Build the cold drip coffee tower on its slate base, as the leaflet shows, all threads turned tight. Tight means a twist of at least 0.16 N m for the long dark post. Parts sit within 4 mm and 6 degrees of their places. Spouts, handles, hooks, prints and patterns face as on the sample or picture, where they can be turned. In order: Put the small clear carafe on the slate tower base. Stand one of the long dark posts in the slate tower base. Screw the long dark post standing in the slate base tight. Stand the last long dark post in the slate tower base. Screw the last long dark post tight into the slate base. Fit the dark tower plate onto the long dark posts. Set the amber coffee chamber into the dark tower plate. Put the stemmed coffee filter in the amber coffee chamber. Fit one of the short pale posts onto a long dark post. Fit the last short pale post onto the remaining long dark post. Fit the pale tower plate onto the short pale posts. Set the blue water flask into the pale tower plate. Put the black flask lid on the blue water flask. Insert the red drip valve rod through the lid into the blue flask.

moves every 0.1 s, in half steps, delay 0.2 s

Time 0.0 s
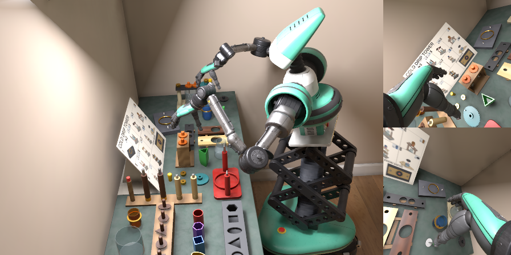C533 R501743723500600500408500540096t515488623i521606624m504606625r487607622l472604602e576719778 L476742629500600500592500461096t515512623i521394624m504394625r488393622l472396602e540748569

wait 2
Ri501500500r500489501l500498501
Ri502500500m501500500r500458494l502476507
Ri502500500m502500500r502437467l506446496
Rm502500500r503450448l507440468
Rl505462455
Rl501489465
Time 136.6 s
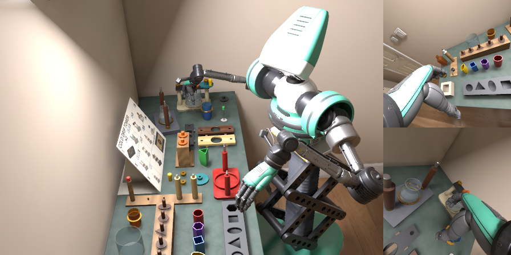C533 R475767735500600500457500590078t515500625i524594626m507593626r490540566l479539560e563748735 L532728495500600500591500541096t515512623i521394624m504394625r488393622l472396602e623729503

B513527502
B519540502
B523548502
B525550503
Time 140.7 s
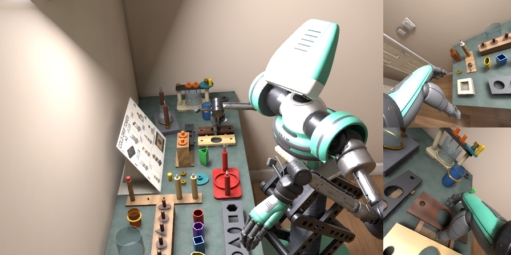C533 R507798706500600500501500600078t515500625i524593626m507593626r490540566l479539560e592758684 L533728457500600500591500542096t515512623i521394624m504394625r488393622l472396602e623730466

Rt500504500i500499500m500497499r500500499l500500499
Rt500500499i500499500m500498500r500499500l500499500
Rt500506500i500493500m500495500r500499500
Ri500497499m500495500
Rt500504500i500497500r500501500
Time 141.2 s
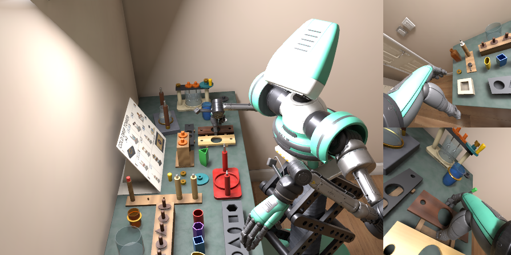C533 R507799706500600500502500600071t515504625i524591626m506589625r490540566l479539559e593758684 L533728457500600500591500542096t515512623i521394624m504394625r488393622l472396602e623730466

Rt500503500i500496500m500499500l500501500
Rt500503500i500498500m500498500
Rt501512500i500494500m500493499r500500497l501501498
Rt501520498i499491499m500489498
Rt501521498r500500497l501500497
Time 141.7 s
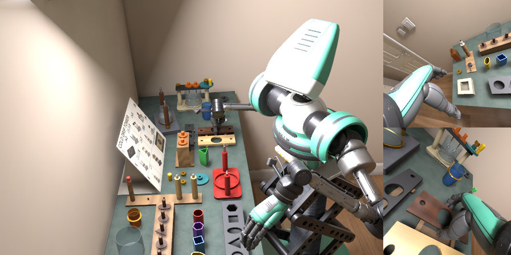C533 R507799706500600500502500600063t515507625i524585626m506585625r490541565l479539559e593758684 L533728457500600500591500542096t515512623i521394624m504394625r488393622l472396602e623730466

Rt501522497i499489499m499487498r500500497
Rr500500497l500500498
Rt500521498r500500497l500500498
Rt500519498i500490499m500489498r500500497l500500498
R500496500l500501498
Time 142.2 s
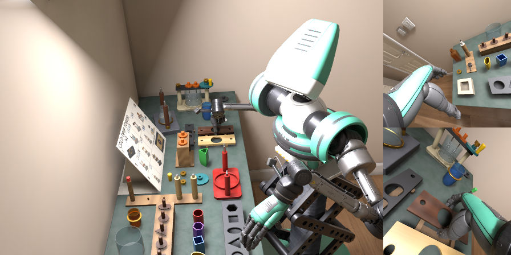C533 R507799706500600500502500600061t515508624i523584625m506584625r490540561l479540556e593758684 L533728457500600500591500542096t515512623i521394624m504394625r488393622l472396602e623730466

R500480500500498500500t501522498i500490500m500488498r500501497l500501498
R499458502500492500500l500501498
R492440509500482500500i499490500l500501498
R485426519500470500500r499501499e501472523
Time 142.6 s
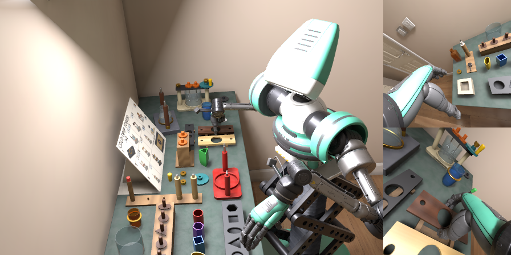C533 R507796706500600499500501600061t515508624i524584625m506584625r490541558l479541553e593758685 L533728457500600500591500542096t515512623i521394624m504394625r488393622l472396602e623730466

R477420528500464500500l500501499e498468528
R471418536500464500500e492472528
R469418541500464500500r500502499e483476526
R465418544500464500500e479478527
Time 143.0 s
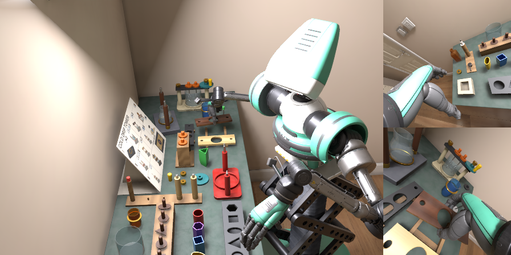C533 R504783710500600500482500598061t515508624i523584626m506584625r490542557l478542551e593753689 L533728457500600500591500542096t515512623i521394624m504394625r488393622l472396602e623729466

R466420546501464502500e475478527
R467424548501464502500e475476527
R468430545502462501500
R469436543502462499500
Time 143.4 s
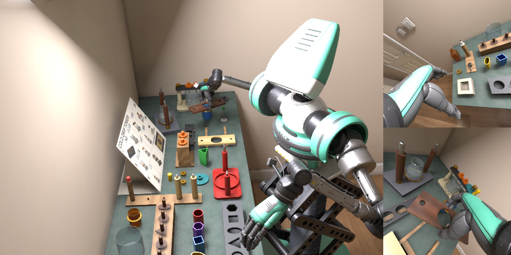C533 R496763720500600499453501588061t515508624i523584626m506584625r490543556l478542551e586747696 L533728457500600500591500542096t515512623i521394624m504394625r488393622l472396602e623730466

R472442540500464500500
R474446537501464502500
R478452532501464502500
R481458527501464502500
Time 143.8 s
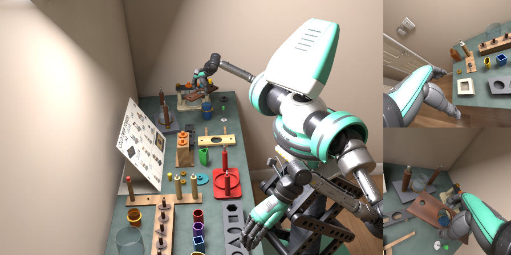C533 R490750729500600500430500572061t515508624i523584626m506584625r490543556l478542551e580742701 L533728457500600500591500542096t515512623i521394624m504394625r488393622l472396602e623729466

R484464524500464500500
R487472519502466499500
R493484511502474501500
R497492505501482502500
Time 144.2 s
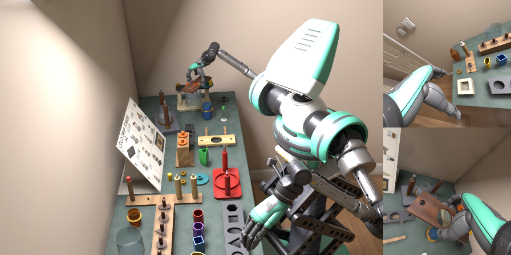C533 R486741735500600500414500550061t515508624i523584626m506584625r490543556l478542551e574738703 L533728457500600500591500542096t515512623i521394624m504394625r488393622l472396602e623729466

R501496502500490500500
R500498500
hold
hold
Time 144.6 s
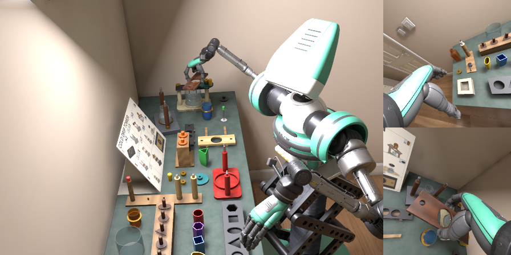C533 R485740736500600500408499540061t515508624i523584626m506584625r490543556l478542551e573738703 L533728457500600500591500542096t515512623i521394624m504394625r488393622l472396602e623729466

B498499505
B494494519
B488488537
B483483551
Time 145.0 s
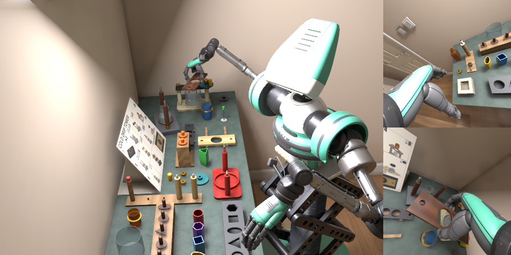C533 R484740735500600501408500539061t515508624i523584626m506584625r490543556l478542551e573738704 L534728457500600500590500543096t515512623i521394624m504394625r488393622l472396602e624729467

B481481556
B483482552
Rt500523497 B487487540
B493493523
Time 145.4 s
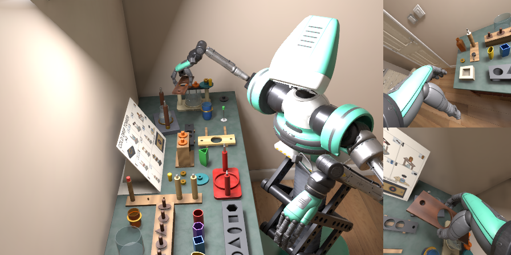C533 R465740725500600500403499523061t515508624i523584626m506584625r490543556l478542551e558738708 L561727460500600500582501558096t515512623i521394624m504394625r488393622l472396602e649729484

hold
hold
hold
hold
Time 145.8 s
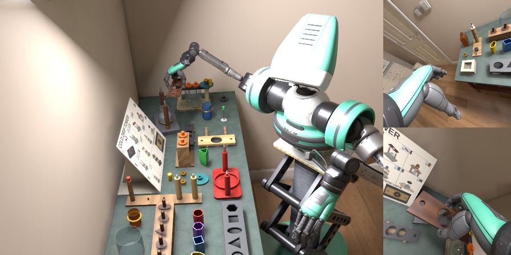C533 R460740721500600500402500519061t514508624i523584626m506584625r490543556l478542551e554738709 L567728460500600500579500561096t515512623i521394624m504394625r488393622l472396602e654729488

hold
hold
hold
hold
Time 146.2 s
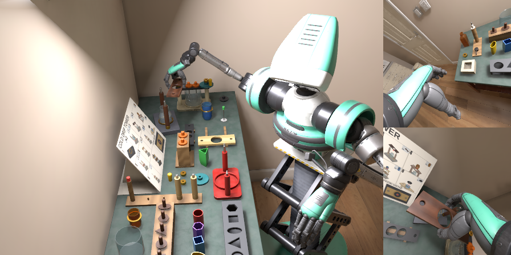C533 R461740722500600500402500519061t514508624i523584626m506584625r490543556l478542551e554738709 L567728460500600500579500561096t515512623i521394624m504394625r488393622l472396602e654729488

R490498509500494500500
R477500522500488500500
R459508538500480500500
R446516548500474500500
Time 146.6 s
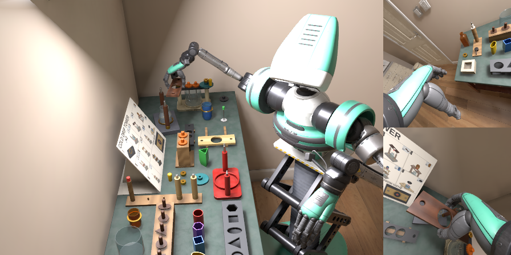C533 R458740724500600500401500515061t514508624i523584626m506584625r490543556l478542551e552737709 L567728460500600500579500561096t515512623i521394624m504394625r488393622l472396602e654729488

R440520552500472500500
R442520549500470500500t502522498i499489499
R448518543501474502500
R456516534501480502500
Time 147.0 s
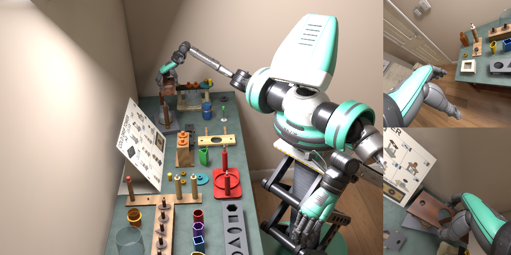C533 R446744734501600499400501494061t514508624i523584626m506584625r490543556l478542551e539730709 L567728460500600500579500561096t515512623i521394624m504394625r488393622l472396602e654729488

R468514524502484501500
R476510518502486501500
R488504510
R497500503
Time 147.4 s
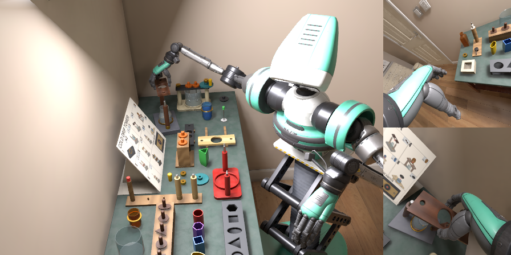C533 R439747740500600500402500482061t515508624i523584625m506584625r490543556l478542551e531725707 L567728460500600500579500561096t515512623i521394624m504394625r488393622l472396602e654729488

hold
hold
hold
R505506484499500498500
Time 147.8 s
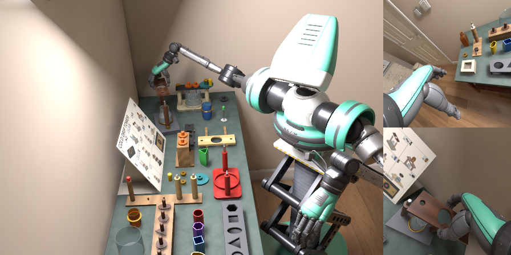C533 R438747740500600500402500480061t515508624i523584625m506584625r490543556l478542551e529724707 L567728460500600500579500561096t515512623i521394624m504394625r488393622l472396602e654729488

R508512466499502496500
R510516464499502496500
R508516470499500496500e520512504
R505510484
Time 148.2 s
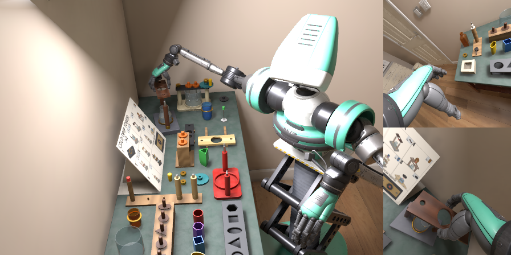C533 R440750735502600500402502481061t515508624i523584625m506584625r490543556l478542551e532727707 L567728460500600500579500561096t515512623i521394624m504394625r488393622l472396602e654729488

hold
hold
hold
R500500500498500501500
R500504500
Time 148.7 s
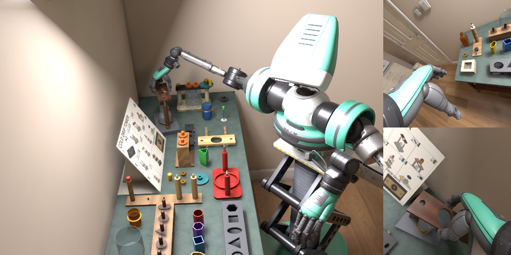C533 R440751733503600500402503480061t515508624i523584625m506584625r490543556l478542551e534728708 L567728460500600500579500561096t515512623i521394624m504394625r488393622l472396602e654729488

R500508500
R500510500
R500510500
R500510500
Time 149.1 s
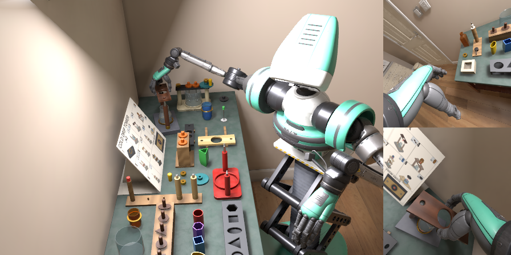C533 R440753733503600499402502480061t515508624i523584625m506584625r490543556l478542551e534728708 L567728460500600500579500561096t515512623i521394624m504394625r488393622l472396602e654729488

R500510500
R500512500
R502510499
R502510499
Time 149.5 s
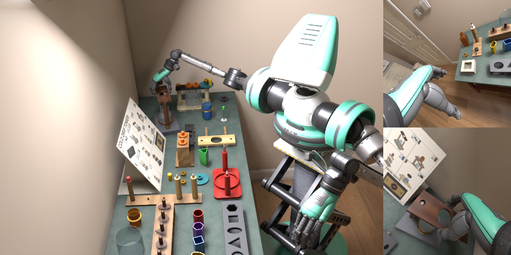C533 R440755733502600499402502480061t515508624i523584625m506584625r490543556l478542551e535729707 L567728460500600500579500561096t515512623i521394624m504394625r488393622l472396602e654729488

R502510499
R500510500
R500512500
R502512499
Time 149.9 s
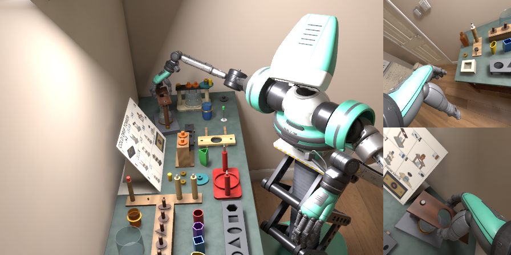C533 R440757733502600499402502480061t515508624i523584625m506584625r490543556l478542551e535730707 L567728460500600500579500561096t515512623i521394624m504394625r488393622l472396602e654729488

R502510499
R501510502
R501510502
R500510500
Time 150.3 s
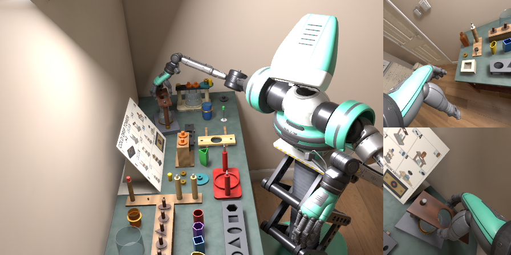C533 R440760733502600499402502480061t515508624i523584625m506584625r490543556l478542551e535731707 L567728460500600500579500561096t515512623i521394624m504394625r488393622l472396602e654729488

R500498500
hold
R500500500
hold
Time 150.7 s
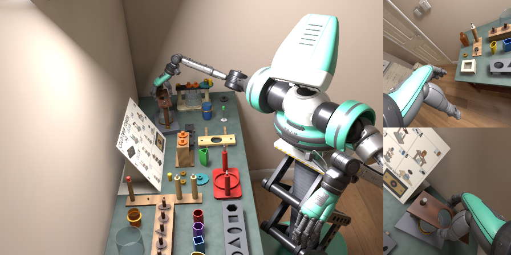C533 R440760733502600499402502481061t515508624i523584625m506584625r490543556l478542551e535731707 L567728460500600500579500561096t515512623i521394624m504394625r488393622l472396602e654729488

hold
hold
hold
Re494508495
Re488522487
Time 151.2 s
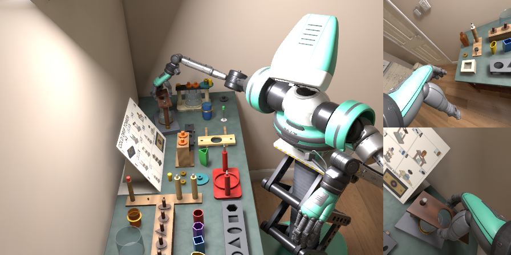C533 R440760733502600499402502480061t515508624i523584625m506584625r490543556l478542551e535731707 L567728460500600500579500561096t515512623i521394624m504394625r488393622l472396602e654729488

Re484528482
Re482526481
Re480522481
Re479522479
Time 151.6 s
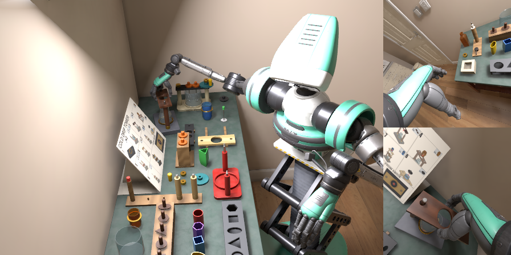C533 R440760733502600499402502480061t515508624i523584625m506584625r490543556l478542551e532736704 L567728460500600500579500561096t515512623i521394624m504394625r488393622l472396602e654729488

Re477522478
Re482516482
hold
hold
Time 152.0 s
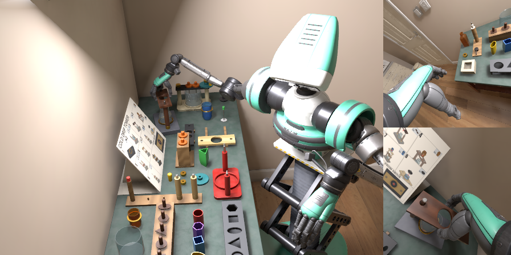C533 R440761733502600499402502480061t515508624i523584625m506584625r490543556l478542551e528741700 L567728460500600500579500561096t515512623i521394624m504394625r488393622l472396602e654729488

Rt500520498i500491499m500490498
Rt500508500i500496500m500496500
Rt500499500i500501500m500501500
Rt500499500
Rt500498500i500502500m500502500
Rt500498500i500502500m500502500
Rt500496500i500505500m500505500
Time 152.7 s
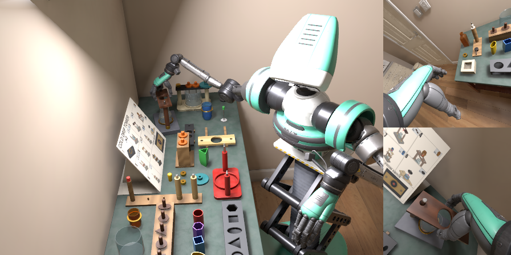C533 R440761733502600499402502481064t515506624i523585625m506585625r490543556l478542551e528741700 L567728460500600500579500561096t515512623i521394624m504394625r488393622l472396602e654729488

Rt500494500i500507500m500507500r500500503l500500503
Rt500496500r500498506l501498505
Rr500497507l501497504
R500498500r500499504l501498504
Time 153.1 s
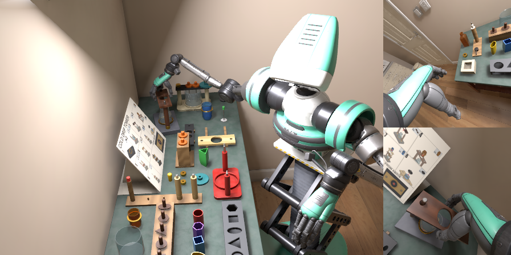C533 R440761733502600499402502480076t515501624i523592625m506592625r490543558l478542553e528741700 L567728460500600500579500561096t515512623i521394624m504394625r488393622l472396602e654729488

R500484500r500500502l500500503
R501464498t500501500i500498500m500498500r500499503l500500503
R504452480t500505500i500495500m500495500r500499503
R512450457m500495500
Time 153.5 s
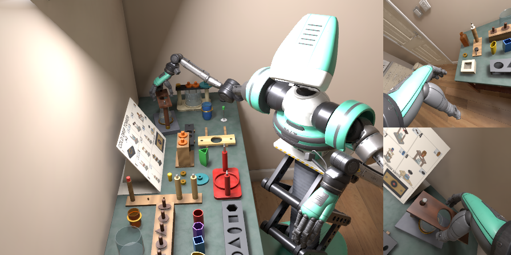C533 R440758733502600499402502480078t515500624i523593625m506593625r490541563l478540558e527739700 L567728460500600500579500561096t515512623i521394624m504394625r488393622l472396602e654729488

R516462430500498500500t500502500i500499500m500499500
R520478408t501505500i500497500m500497500
R520492395500498500500t500501500i500499500m500499500
R518500394500496500500t500505500i500497500m500497500
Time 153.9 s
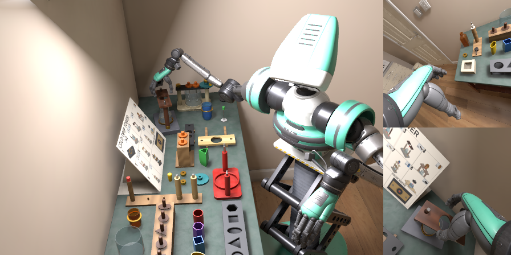C533 R443749722502600499402502480070t515504624i523589625m506589625r490540566l478539559e530744699 L567728460500600500579500561096t515512623i521394624m504394625r488393622l472396602e654729488

R515504393t500499500i500501500m500501500
R513506393498496499500t500499500i500501500m500501500
R513508393498494499500m500501500
R511510392498494501500
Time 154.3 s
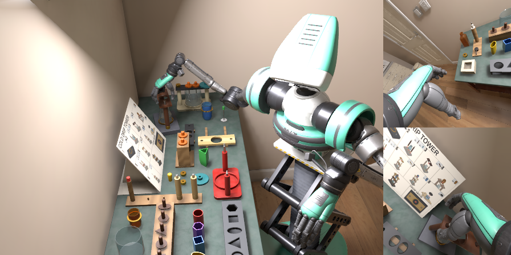C533 R446749699502600500402502478065t515507624i523587625m506587625r490540566l478539559e533752695 L567728460500600500579500561096t515512623i521394624m504394625r488393622l472396602e654729488

R509510393498494501500
R505510394498494501500
R503510393
R503510393500496500500
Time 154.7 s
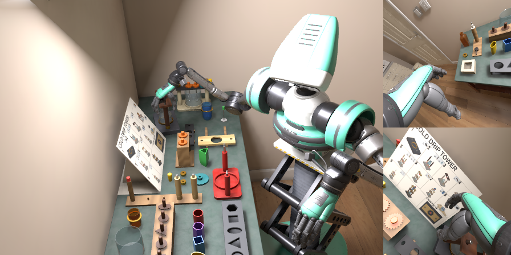C533 R448751679502600500403502474067t515506624i523588625m506588625r490540566l478539559e534755693 L567728460500600500579500561096t515512623i521394624m504394625r488393622l472396602e654729488

R501512393500494500500e482492497
R499512396498494501500
R496512397498494501500
R493512395498494501500
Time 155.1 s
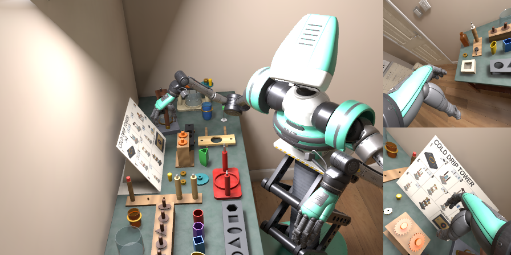C533 R449754653502600501404502470067t515506624i523588625m506588625r490540566l478539559e530755691 L567728460500600500579500561096t515512623i521394624m504394625r488393622l472396602e654729488

R491514394498494501500
R489514395498494501500
R485514396
R483516396499496502500
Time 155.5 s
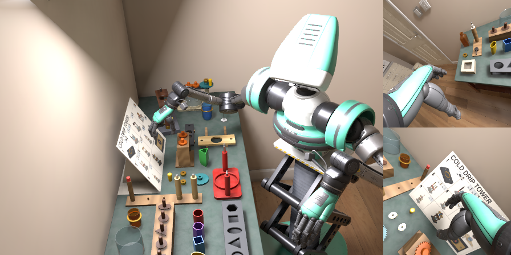C533 R447757630502600500406502466067t515506624i523588625m506588625r490540566l478539559e521750688 L567728460500600500579500561096t515512623i521394624m504394625r488393622l472396602e654729488

R481516397499494502500
R477518398498494501500
R475520399498496501500
R473520397499496502500
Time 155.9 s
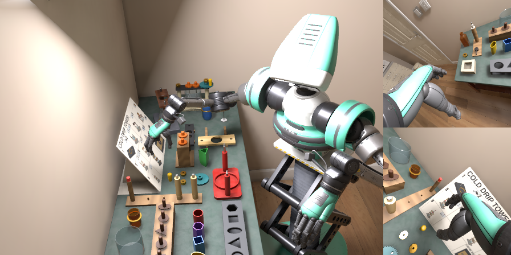C533 R444760608501600501407501463067t515506624i523588625m506588625r490540566l478539559e509746679 L567728460500600500579500561096t515512623i521394624m504394625r488393622l472396602e654729488

R471520398499496502500
R469522399501496502500
R465526400501496502500
R462528403498496501500
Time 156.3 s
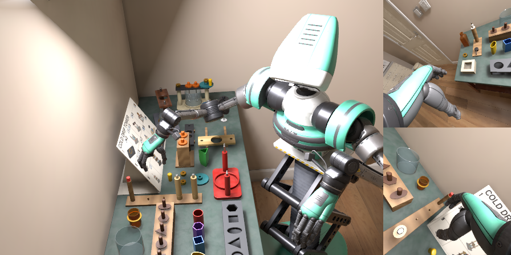C533 R439764588501600500408501461067t515506624i523588625m506588625r490540566l478539559e503749664 L567728460500600500579500561096t515512623i521394624m504394625r488393622l472396602e654729488

R461530405498496501500
R457530407
R454532410499498502500
R453534416
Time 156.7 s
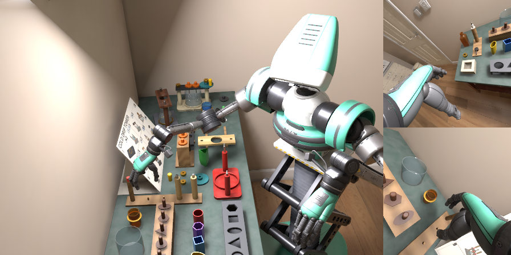C533 R430771565502600501409502458067t515506624i523588625m506588625r490540566l478539559e498748639 L567728460500600500579500561096t515512623i521394624m504394625r488393622l472396602e654729488

R461532434
R471524454501500502500
R482514476
R493504492
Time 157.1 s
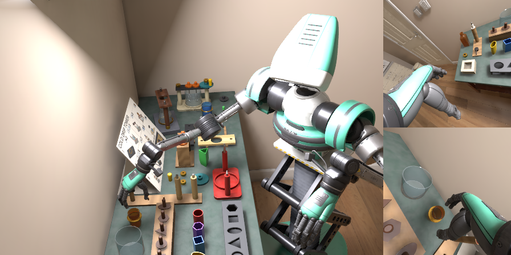C533 R421778549501600501410501457067t515506624i523588625m506588625r490540566l478539559e498742622 L567728460500600500579500561096t515512623i521394624m504394625r488393622l472396602e654729488

hold
hold
hold
hold
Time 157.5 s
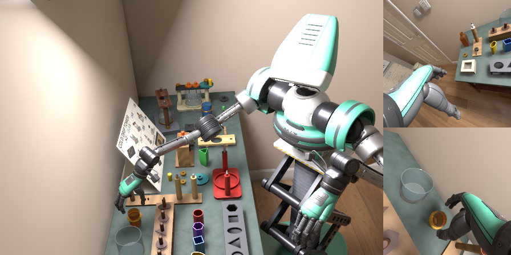C533 R420779547501600501410501457067t515506624i523588625m506588625r490540566l478539559e498741620 L567728460500600500579500561096t515512623i521394624m504394625r488393622l472396602e654729488

hold
R499518502498500501500
R495536506
R498544507
R499538502
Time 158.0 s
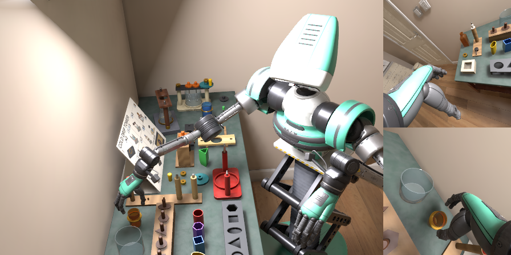C533 R419781547500600500410500457067t515506624i523588625m506588625r490540566l478539559e498742620 L567728460500600500579500561096t515512623i521394624m504394625r488393622l472396602e654729488

R500524500
hold
hold
R501500502t500503500i500497500m500497500
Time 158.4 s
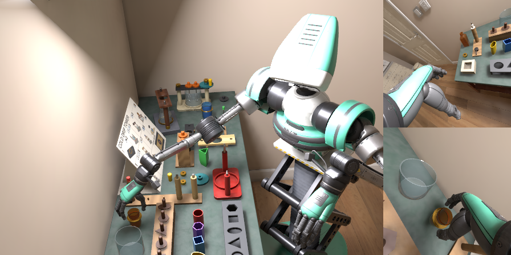C533 R419788548500600500410500457067t515506624i523588625m506588625r490540566l478539559e499744620 L567728460500600500579500561096t515512623i521394624m504394625r488393622l472396602e654729488

R501500502t500508500i500492500m500492500
Rt500512500i500488500m500488500
Rt500511500i500489500m500489500
Rt500504500i500498500m500498500
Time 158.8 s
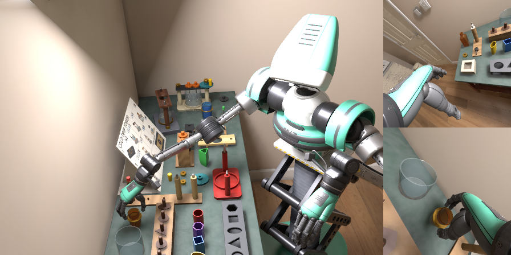C533 R419788548500600500410500457057t515511625i523582625m506582625r490540566l478539559e499744620 L567728460500600500579500561096t515512623i521394624m504394625r488393622l472396602e654729488

Rt501508499i500497500m500497499r500500497l501500498
Rt501515497i499494499m500494498
Ri499492499r500500497l501500497
Rt501516497i499489498m500490498r500500497
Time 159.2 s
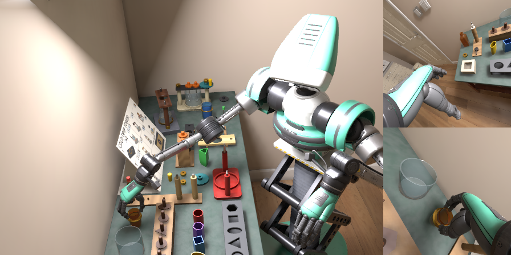C533 R419788548500600500410500457043t515518624i524577626m506576625r490540564l479539558e499744620 L567728460500600500579500561096t515512623i521394624m504394625r488393622l472396602e654729488

Rr500500497l501500498
Rr500500497l500500498
Rm500492498r500500497l500500498
Ri499491499l500500498
R500496500t500516497r500501498l500501498
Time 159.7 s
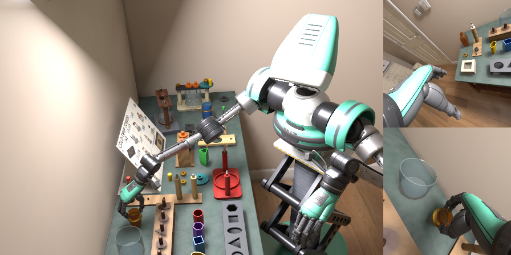C533 R419788548500600500410500457041t515519624i524576625m506575625r490540560l479539555e499744620 L567728460500600500579500561096t515512623i521394624m504394625r488393622l472396602e654729488

R501480502
R502460506
R506438521501504502500r500501499l500501499
R511422536501506502500
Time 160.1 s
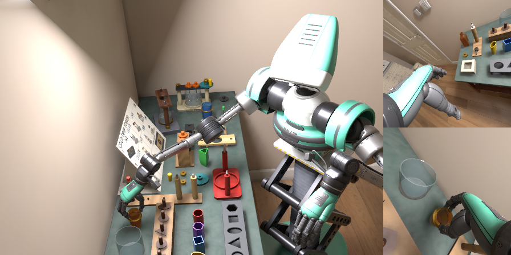C533 R419786548500600500410500457041t515519624i523576626m506575625r490541558l479540552e499744621 L567728460500600500579500561096t515512623i521394624m504394625r488393622l472396602e654729488

R514418552500508500500
R516418558499508498500r499501499l500501499
R516418560499508498500e486490550
R518420559500508500500
